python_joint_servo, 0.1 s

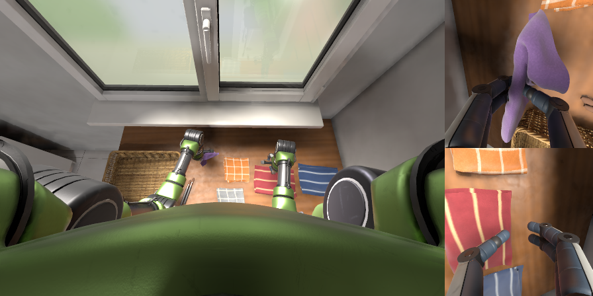R joints 13 -13 94 -5 -103 -13, 355 -284 116, 29 0 -96, 96 0 29, 29, tips 0 -24 146, 12 22 147, -12 23 147. L joints -15 -4 86 5 -100 15, 427 131 119, 36 0 -93, -93 0 -36, 0, tips 0 5 142, 12 -5 145, -12 -6 145. Torso joints 824. Base. Head 0 69. Camera 88 0 1054, 36 0 -93, 0 -100 0
right.servo_j([0.224, -0.228, 1.640, -0.086, -1.805, -0.224])
right.gripper.move(0.029)
right.move_thumb(0.000, -0.024, 0.146)
right.move_index(0.012, 0.022, 0.147)
right.move_middle(-0.012, 0.023, 0.147)
left.servo_j([-0.268, -0.076, 1.503, 0.083, -1.742, 0.266])
left.gripper.move(0.000)
left.move_thumb(0.000, 0.005, 0.142)
left.move_index(0.012, -0.005, 0.145)
left.move_middle(-0.012, -0.006, 0.145)
torso.move(0.824)
base.move(0.000, 0.000, 0.000)
head.move(-0.001, 1.200)

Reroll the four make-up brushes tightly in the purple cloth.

right.gripper.move(0.030)
right.move_index(0.012, 0.023, 0.147)
left.servo_j([-0.283, -0.112, 1.500, 0.082, -1.687, 0.278])
left.move_thumb(0.000, -0.012, 0.132)
left.move_index(0.012, 0.011, 0.136)
left.move_middle(-0.012, 0.009, 0.137)
